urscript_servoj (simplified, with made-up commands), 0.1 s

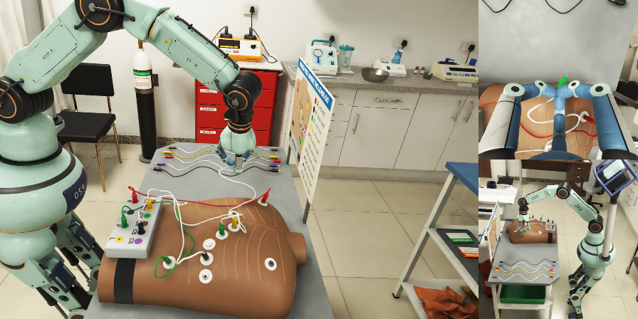R joints 12 39 78 19 63 2, 568 -56 157, -2 27 -96, 91 -38 -13, 1, tips 0 -9 133, 7 2 131, -6 6 133. Torso joints 303. Base. Camera 538 -828 631, 5 86 -50, 100 -2 6
servoj([0.2132, 0.6746, 1.3618, 0.3245, 1.1054, 0.0383])
rq_move(254)
set_thumb([0.000, -0.009, 0.133])
set_index([0.007, 0.002, 0.131])
set_middle([-0.006, 0.006, 0.133])
set_torso([0.303])
set_base([0.000, 0.000, 0.0000])

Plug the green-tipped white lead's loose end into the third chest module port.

servoj([0.2288, 0.6629, 1.3287, 0.2397, 1.2340, 0.2602])
rq_move(255)
set_thumb([0.000, -0.002, 0.127])
set_index([-0.001, -0.001, 0.125])
set_middle([0.006, -0.003, 0.123])
set_base([0.000, 0.000, -0.0001])
